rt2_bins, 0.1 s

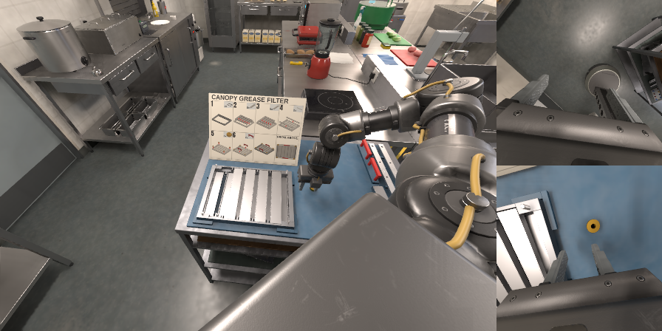R 347 -494 75, 10 -9 -99, -64 -77 1, 46. L 418 475 326, 0 0 -100, 0 -100 0, 110. Base. Head -35 48. Camera 115 -46 700, 55 -38 -74, -57 -82 0

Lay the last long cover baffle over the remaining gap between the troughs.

0 114 114 128 129 130 127 148 128 128 128 128 128 128 0 128 128 128 128 128
